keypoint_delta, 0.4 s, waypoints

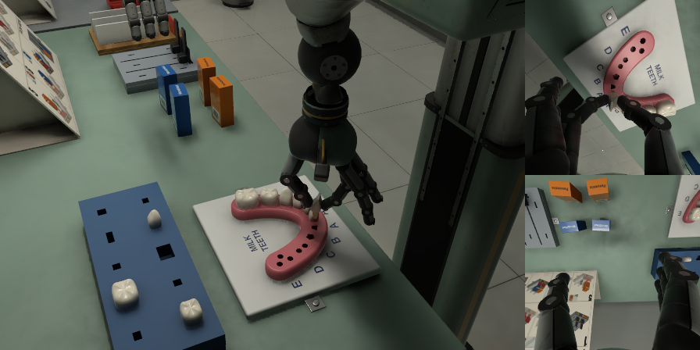R -212 328 876, 0 100 0, 43 0 -90, 126, tips 0 -75 145, 23 74 147, 0 74 147, -23 74 147. L 84 505 592, 1 100 1, -98 1 18, 9, tips 0 15 144, 23 -77 145, 0 -11 146, -23 -87 141. Base. Camera 599, 0 61 79, 100 0 0

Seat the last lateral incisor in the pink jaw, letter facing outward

R500500500i500500500 L500509500509501499492501503t500490496i500500500m500514494r500500500 B500500500
